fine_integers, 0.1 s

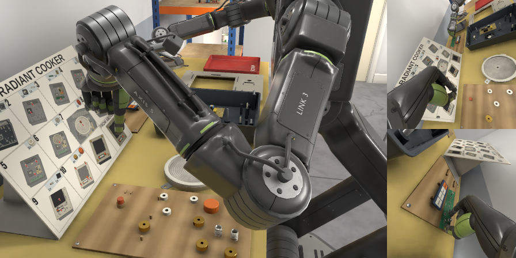R 584 -246 31, 50 1 -87, 15 99 9, 12, tips 15 28 125, 15 66 125, 6 44 75, -10 40 67, -22 39 59. L 381 315 197, 0 -1 -100, -53 85 -1, 0, tips 13 -39 123, 19 -49 125, 6 -44 68, -10 -41 61, -21 -40 55. Base. Camera 130 866 506, 17 -86 -47, -98 -19 0
58393,-24619,3117,2232,26139,693,1209,1483,2768,12451,1500,6600,12501,626,4352,7482,-969,4023,6657,-2153,3902,5933,38147,31547,19726,8711,-30153,139,0,1334,-3927,12281,1904,-4942,12511,642,-4385,6839,-967,-4093,6085,-2106,-4046,5485,0,0,0

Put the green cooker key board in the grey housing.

58388,-24631,3117,2232,26143,692,448,1483,3361,12450,1499,6190,12563,619,4344,7482,-972,4028,6685,-2138,3903,5918,38170,31540,19722,8711,-30152,146,0,1424,-4301,12173,1842,-5125,12512,640,-4386,6855,-976,-4093,6138,-2068,-4055,5475,4,3,2
